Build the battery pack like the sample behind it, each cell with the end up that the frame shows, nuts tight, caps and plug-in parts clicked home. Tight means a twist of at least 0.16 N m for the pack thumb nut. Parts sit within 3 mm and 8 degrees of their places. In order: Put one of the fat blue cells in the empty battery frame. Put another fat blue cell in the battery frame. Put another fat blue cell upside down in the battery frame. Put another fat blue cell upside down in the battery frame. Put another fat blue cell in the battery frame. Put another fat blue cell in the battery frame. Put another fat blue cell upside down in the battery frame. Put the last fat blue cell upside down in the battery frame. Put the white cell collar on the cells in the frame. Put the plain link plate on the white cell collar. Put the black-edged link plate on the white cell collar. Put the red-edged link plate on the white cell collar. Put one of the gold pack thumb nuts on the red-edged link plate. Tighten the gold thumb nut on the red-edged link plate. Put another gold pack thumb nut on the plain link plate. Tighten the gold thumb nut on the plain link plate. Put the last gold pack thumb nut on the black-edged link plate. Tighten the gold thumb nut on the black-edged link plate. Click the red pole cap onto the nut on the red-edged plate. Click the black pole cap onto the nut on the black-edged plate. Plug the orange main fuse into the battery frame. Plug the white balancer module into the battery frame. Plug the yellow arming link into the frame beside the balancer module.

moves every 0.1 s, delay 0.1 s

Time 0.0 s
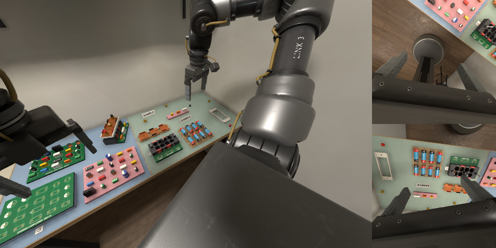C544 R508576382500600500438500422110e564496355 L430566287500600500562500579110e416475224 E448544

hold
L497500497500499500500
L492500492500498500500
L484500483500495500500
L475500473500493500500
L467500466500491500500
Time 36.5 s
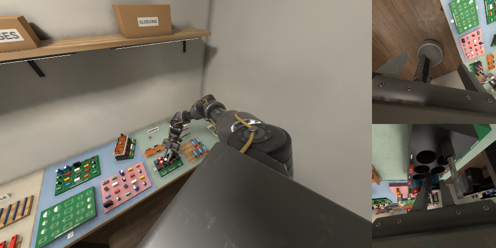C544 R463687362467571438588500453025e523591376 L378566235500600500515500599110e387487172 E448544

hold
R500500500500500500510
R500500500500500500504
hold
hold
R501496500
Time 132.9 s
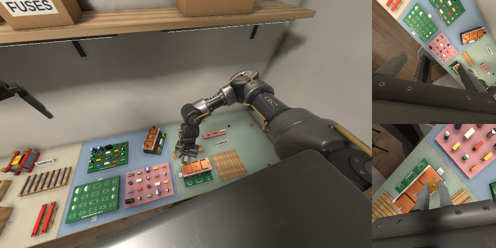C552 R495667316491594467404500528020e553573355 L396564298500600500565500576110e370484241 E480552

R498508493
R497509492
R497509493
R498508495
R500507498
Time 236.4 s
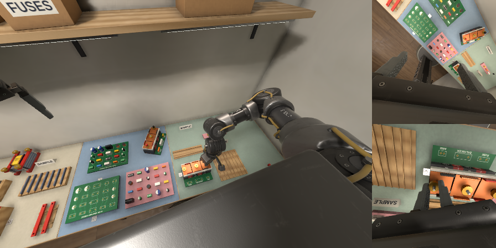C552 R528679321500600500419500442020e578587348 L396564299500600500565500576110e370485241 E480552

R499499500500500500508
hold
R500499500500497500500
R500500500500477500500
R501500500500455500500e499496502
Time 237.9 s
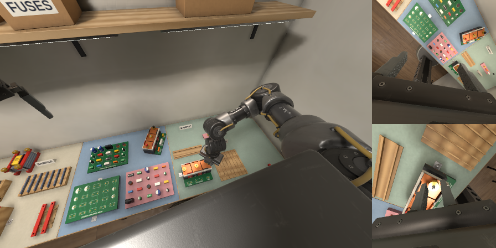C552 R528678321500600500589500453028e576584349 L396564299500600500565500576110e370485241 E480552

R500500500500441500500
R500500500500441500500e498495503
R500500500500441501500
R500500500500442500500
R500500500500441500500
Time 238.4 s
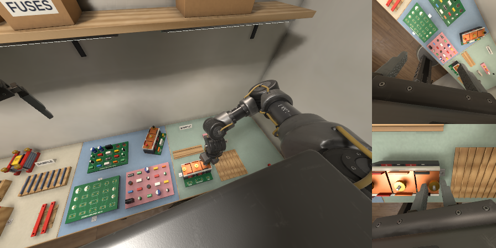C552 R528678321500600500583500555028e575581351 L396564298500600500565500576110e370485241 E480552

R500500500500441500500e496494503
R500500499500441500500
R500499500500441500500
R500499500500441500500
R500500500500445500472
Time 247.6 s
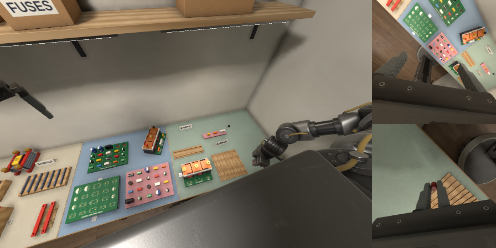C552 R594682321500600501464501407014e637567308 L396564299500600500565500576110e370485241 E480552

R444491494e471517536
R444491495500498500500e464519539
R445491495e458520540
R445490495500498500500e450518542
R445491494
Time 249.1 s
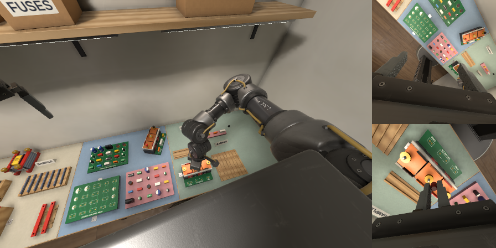C552 R507669313500600500473500404014e548577354 L396564299500600500565500576110e370485241 E480552

R466498497500499501500e466492495
R477498498500499501500
R490499499
hold
hold
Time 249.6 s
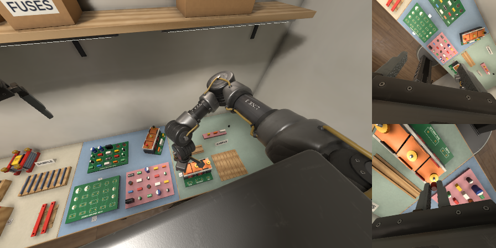C552 R493668312500600500474500403014e531573352 L396564299500600500565500576110e370485241 E480552

hold
R500503500
R500507499
R501511499
R501512500
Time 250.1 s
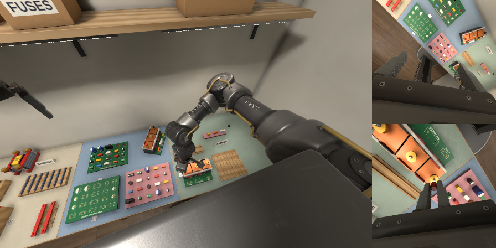C552 R494670312500600500474500403014e532575352 L396564299500600500565500576110e370485241 E480552

R501510500
R500508500
R500509500
R501510500
R501509500
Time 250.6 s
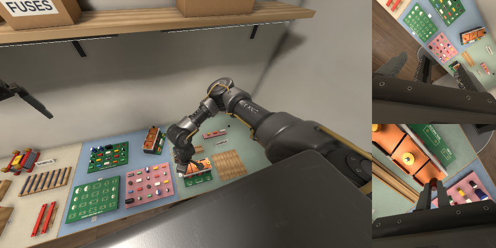C552 R494676312500600500474500403014e532579351 L396564299500600500565500576110e370485241 E480552

R501509500
R501509500
hold
hold
hold
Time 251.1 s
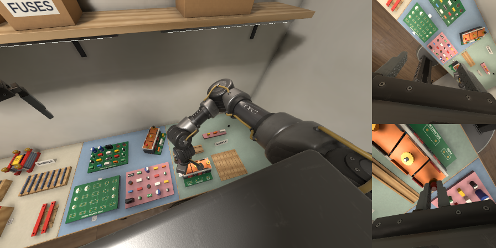C552 R493676312499600501474501403014e532580351 L396564299500600500565500576110e370485241 E480552

R501503500
R501499500
hold
R501498500
hold
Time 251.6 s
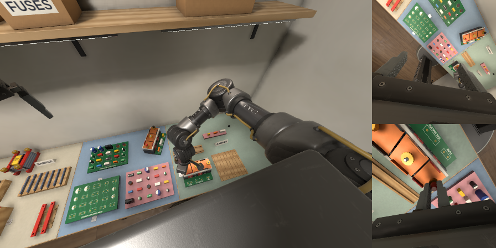C552 R494676312500600500474500403014e533580350 L396564298500600500565500576110e370484240 E480552

hold
R501498500500500500510
R501498500500500500509
hold
hold
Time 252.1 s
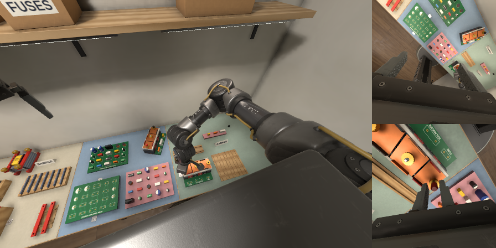C552 R494676312499600500474500403024e533580350 L396564299500600500565500576110e370485241 E480552

R500499500
R500494500
R502487502500501500500
R510484510500504500500
R521486521500509500507
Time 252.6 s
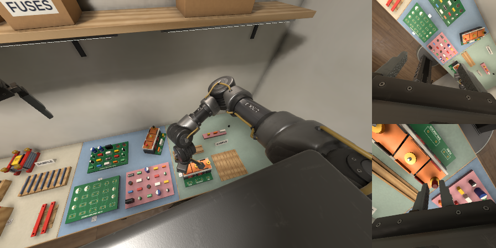C552 R494672313499600500473500404023e533578351 L396564298500600500565500576110e370485241 E480552

R531496531500513501500e546489510
R537505538500516501500e554493507
R539509540501516501500
R538509540501516501500
R538510539501516501500
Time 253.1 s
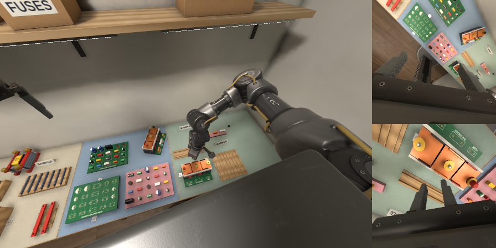C552 R511672330498600501449500414030e556573355 L396564298500600500565500576110e370485240 E480552

R538509540501517501500
R539509540501517501500e547495492
R539510541501516501500e540495491
R539510541501516501500e535497490
R538509540501517501500e530499490
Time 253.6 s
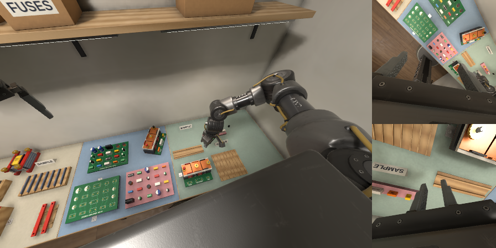C552 R532678352497600503426500433030e582572351 L396564299500600500565500576110e370485241 E480552

R538509540502517501500e526500490
R538509540502517501500e521501491
R538509540502516501500
R539509540501516500500
R540510540501516500500
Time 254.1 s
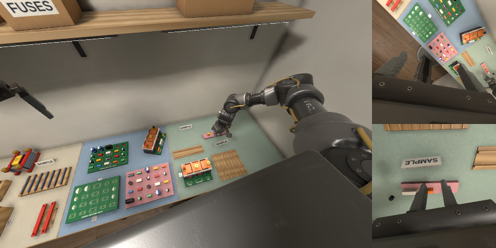C552 R553683373497600506409500458030e595572346 L396564299500600500565500576110e370485241 E480552

R538510540502517500500
R538509540502517500500
R538509540502516500500e491509502
R536509538502515500500e486510503
R532508534502514500500
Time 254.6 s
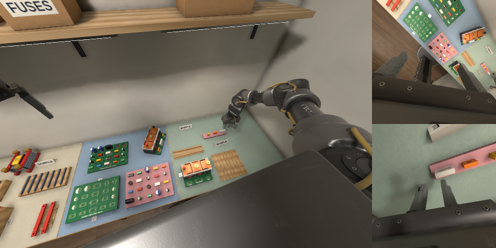C552 R573688394499600509401500487030e594576345 L396564298500600500565500576110e370485241 E480552

R523508524501510500500
R513506514501506500500
R506504506
hold
hold
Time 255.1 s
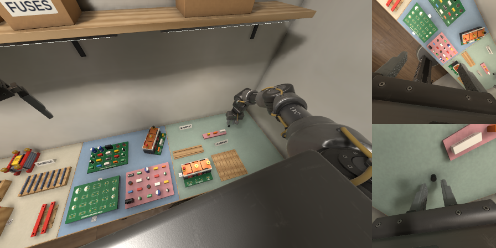C552 R582691403500599510400500500030e587583346 L396564298500600500565500576110e370485241 E480552

hold
R501505500
R500511500
R500515499
R499516500
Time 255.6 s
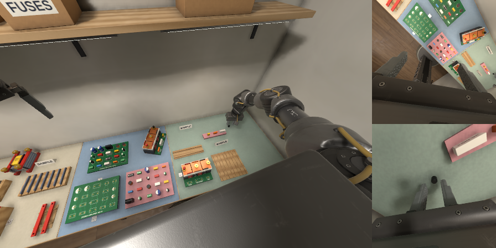C552 R582694403500599510400500500030e586585346 L396564299500600500565500576110e370485241 E480552

R500514499
R499511500
hold
R500502500
hold
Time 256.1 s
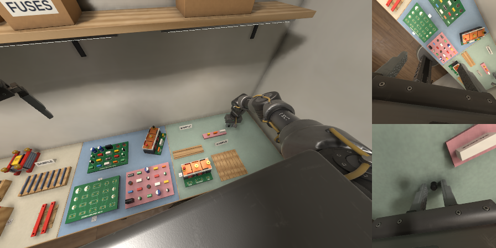C552 R582699403500599511400500500030e580591345 L396564298500600500565500576110e370485241 E480552

R500500499500500500470
hold
R500500500
hold
R500500500
hold
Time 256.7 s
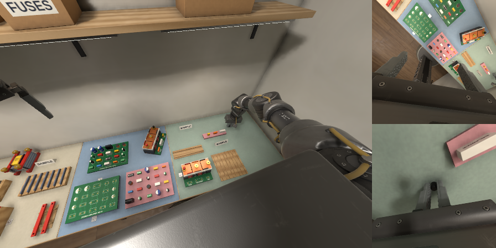C552 R582699403500599511400500500014e580591345 L396564299500600500565500576110e370485241 E480552

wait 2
R500494500
R499486498
R493478490500497500500
R487473479500492500500
R479473468500488500500e537467495
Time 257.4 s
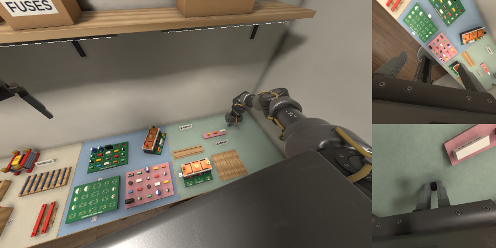C552 R581694401500599511400500498014e587585345 L396564298500600500565500576110e370485240 E480552

R474477459499485500500e530472494
R471483455499484500500e523480494
R470487455499483500500e517488494
R470489455499483500500e511491496
R470489455499483501500e508492497
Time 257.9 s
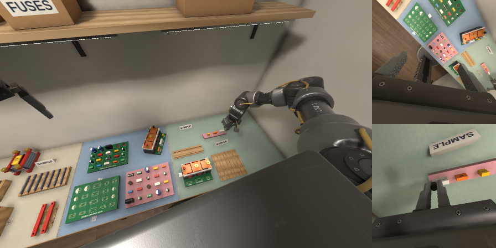C552 R568683381498599511404501473014e602572342 L396564299500600500565500576110e370485241 E480552

R471489454499483501500e504494499
R471489453499483500500
R471489454500484500500
R470489456500484500500
R470489455499483500500
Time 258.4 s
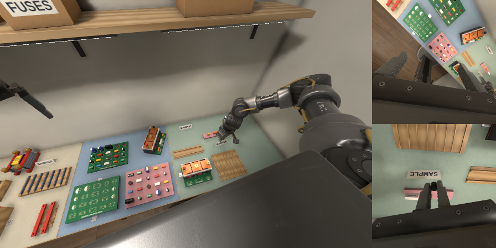C552 R552677357495599509416501445014e604570342 L396564299500600500565500576110e370485241 E480552

R471489456499483500500e480500511
R471489455499484500500
R471488455500484500500
R473489458500485500500
R476491463500486500500
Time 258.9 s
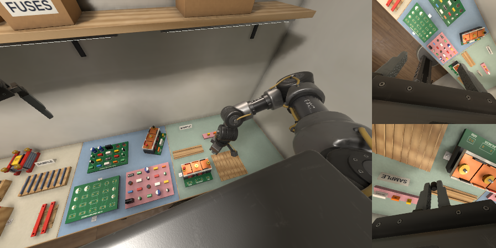C552 R536671334492599507437500422014e593571347 L396564298500600500565500576110e370485241 E480552

R482494473499490500500
R489496483499494500500
R495498492
R499499497500499500500
hold
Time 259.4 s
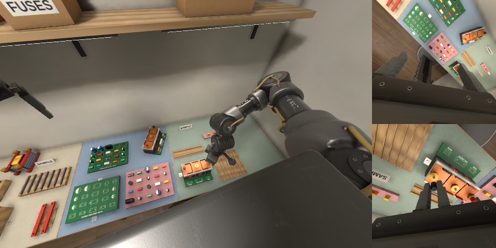C552 R528668321491599505450500413014e580574352 L396564299500600500565500576110e370485241 E480552

hold
R500504500
R500508500
R500511500e500506498
R500511500
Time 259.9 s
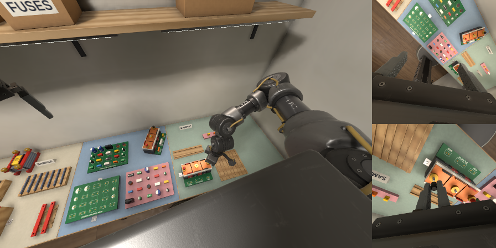C552 R528670321491599505450500413014e580575351 L396564299500600500565500576110e370485241 E480552

R501511500
R500509500
R500508500
R500509500
R500509500
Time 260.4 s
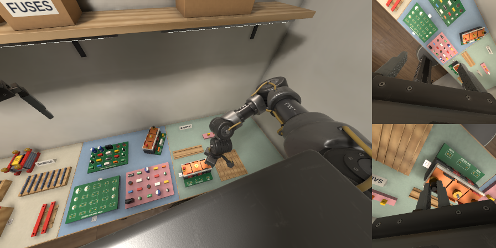C552 R528675321491599505450500413014e580578350 L396564299500600500565500576110e370485241 E480552

R500510500
hold
R501510500
hold
hold
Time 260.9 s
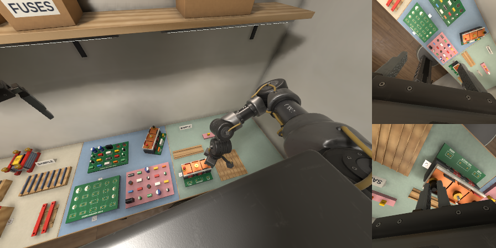C552 R528676322491599506450501413014e581580350 L396564299500600500565500576110e370485241 E480552

R501503500
R501499500
R501498500
hold
R500499500
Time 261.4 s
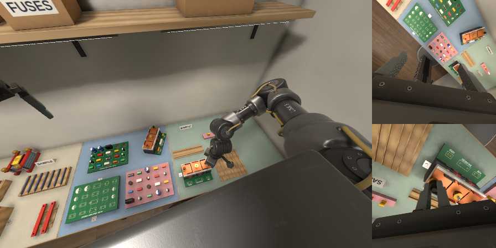C552 R528676321491599505450500413014e581579349 L396564298500600500565500576110e370485241 E480552

hold
hold
R500501500
R500502500
R500502500
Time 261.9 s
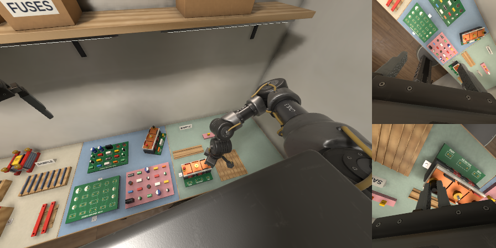C552 R528676321491599505450500413014e581579350 L396564299500600500565500576110e370485241 E480552

hold
hold
R500501500500500500510
R500501500500500500508
hold
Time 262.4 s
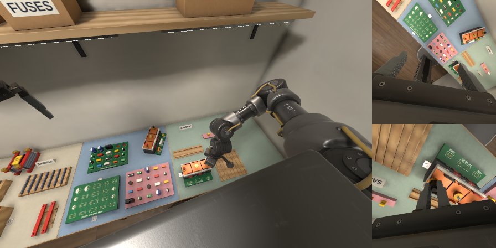C552 R528676321491599505450500413015e581580350 L396564299500600500565500576110e370485241 E480552

hold
R500498500499500499500
R500496500499500498500
R500493500498500497500
R500490499497500495500
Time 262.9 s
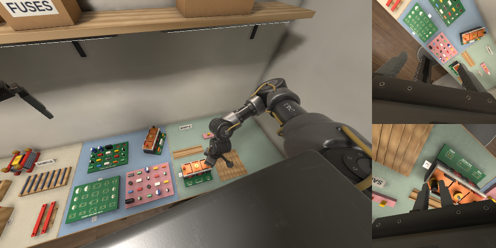C552 R528676321492600505450500413022e579579350 L396564299500600500565500576110e370485241 E480552

R499490500497500495500
R500492501498500495500
R500495500
hold
hold
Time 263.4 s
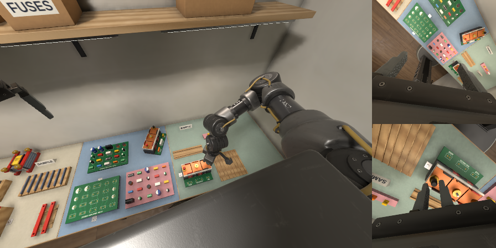C552 R528672321500600501450500413022e573575353 L396564299500600500565500576110e370485241 E480552

R501500500
R501500500499500500478
R500500500
hold
hold
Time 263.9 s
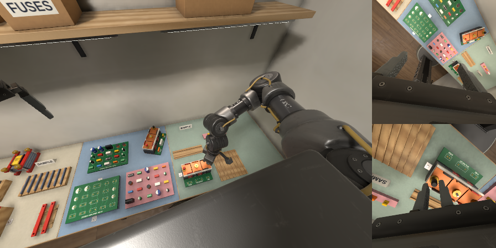C552 R528672321500600500450500413015e573575353 L396564299500600500565500576110e370485241 E480552

hold
hold
R500501500
R500504500
R500508500
R500509500
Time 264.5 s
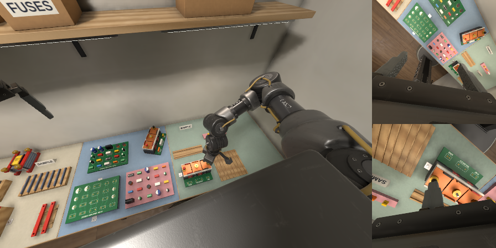C552 R528672321500600500450500413000e573575353 L396564299500600500565500576110e370485241 E480552

R500512500
R500515500
R500515500
hold
hold
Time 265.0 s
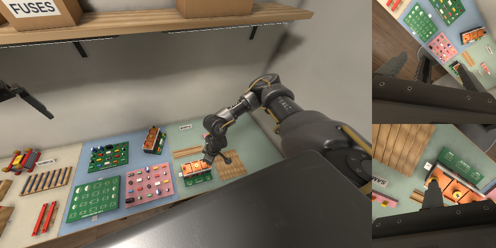C552 R528673322500600501450501413000e573576354 L396564299500600500565500576110e370485242 E480552

R500510500
R501505500e498501500
R500500500
R500496500500500500522
hold
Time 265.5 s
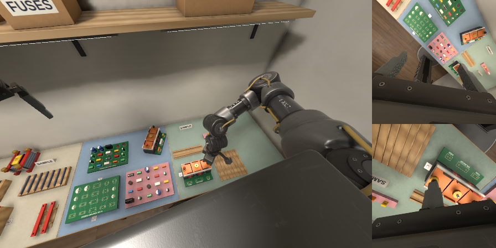C552 R528672321500600500450500413000e572575353 L396564298500600500565500576110e370484241 E480552

R500497499
hold
hold
hold
hold
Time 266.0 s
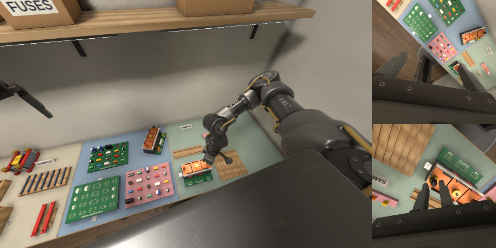C552 R528671321500600500450500413022e572574353 L396563299500600500565500576110e370484241 E480552

R501502500
R500505500
R500507499
R500508499
R500507500
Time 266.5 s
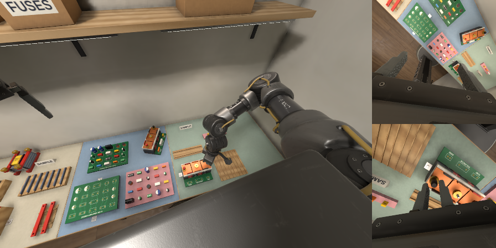C552 R528673321500600500450500413022e572575353 L396564299500600500565500576110e370484241 E480552

R500506501
R500504500
hold
hold
R500499500500500500478
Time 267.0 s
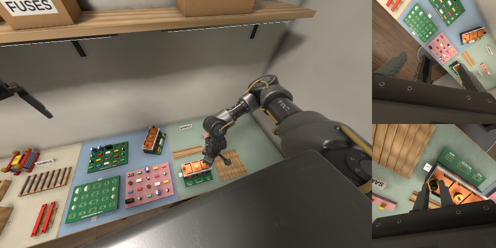C552 R528676321500600500450500413022e573577352 L396564298500600500565500576110e370484241 E480552

hold
R500500500
hold
hold
hold
R500500500
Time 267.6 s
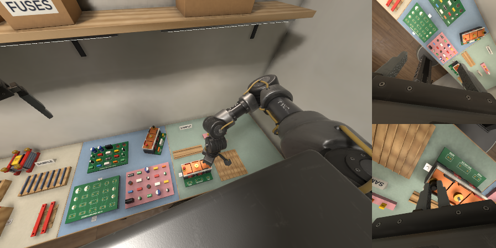C552 R528676321500600500450500413014e572577352 L396564299500600500565500576110e370484241 E480552

R500499500
hold
hold
R500499500500500500510
R500499500500500500509
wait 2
R500496500
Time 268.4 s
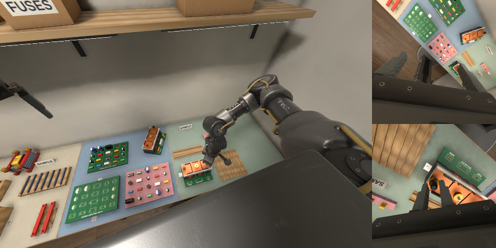C552 R528675321500600500450500413023e572577352 L396564299500600500565500576110e370484241 E480552

R500490500
R503486507500493500500
R507486518500481500500
R510490528500470500516
R513499534500463500500e522485497
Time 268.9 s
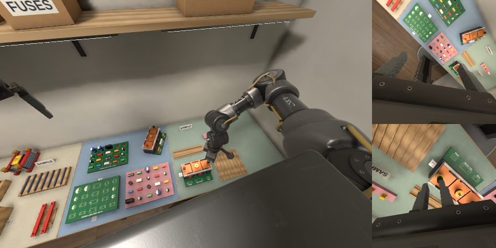C552 R530670326500600500467500406023e576572353 L396564299500600500565500576110e370484241 E480552

R514506537500461500500
R514509538500460500500
R514510538500459500500
R513511538500458500500e510495498
R513511538500458500500e504494500
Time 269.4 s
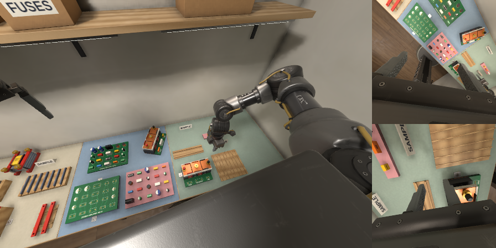C552 R537674345500600500537500407039e585568351 L396564298500600500565500576110e370485241 E480552

R513510538500459500500e503500499
R513510538501459501500e504504498
R514511537501459500500e503505498
R514511538501459500500e499507499
R513510537500460500500e494506501
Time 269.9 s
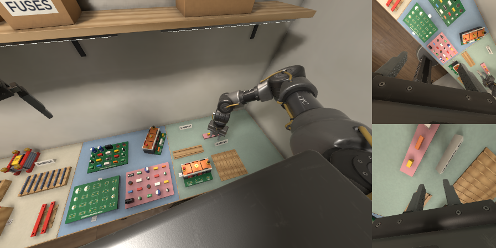C552 R544679365500600500590500457039e587568350 L396564298500600500565500576110e370485241 E480552

R513510536500461500500e494508500
R512509534501463500500
R510508527501470500500
R506505518501479500500
R504502510500488500500
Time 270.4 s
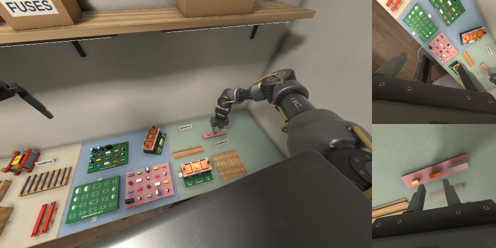C552 R551684382500600500598500518039e583571351 L396564298500600500565500576110e370485241 E480552

R502501503
hold
hold
hold
R500506500
R500513500
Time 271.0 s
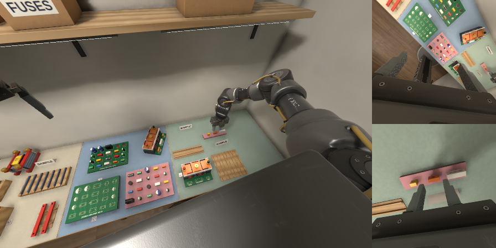C552 R551685384500600500597500524039e581572352 L396564299500600500565500576110e370485241 E480552

R500518499501499500500
R500520500
R500518500
R499513500
R500506500
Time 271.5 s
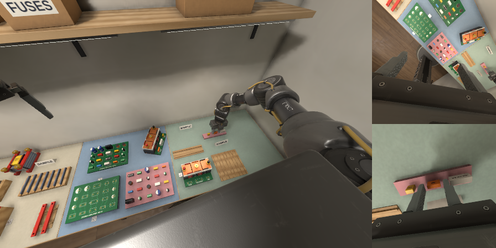C552 R551693384500600500597500525039e578578351 L396564298500600500565500576110e370485241 E480552

hold
hold
R500500500500500500461
hold
hold
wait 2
